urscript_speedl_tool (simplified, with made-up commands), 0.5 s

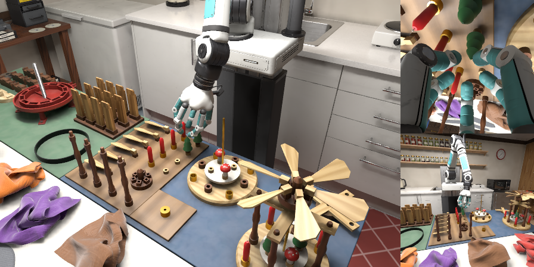R -50 560 836, -32 94 -5, -13 -10 -99, 34, tips 0 -25 147, 24 -7 146, 15 20 147, -15 20 147, -24 -8 146. Base. Camera 1509, -1 57 82, 100 2 0

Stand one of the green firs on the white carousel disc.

speedl(in_tool([0.019, -0.005, 0.053, 0.00, 0.00, 0.00]), a=5)
rq_move(199)
set_thumb([0.000, 0.000, 0.000])
set_index([0.000, 0.000, 0.000])
set_middle([0.000, 0.000, 0.000])
set_ring([0.000, 0.000, 0.000])
set_little([0.000, 0.000, 0.000])
set_base([0.000, 0.000, 0.000])
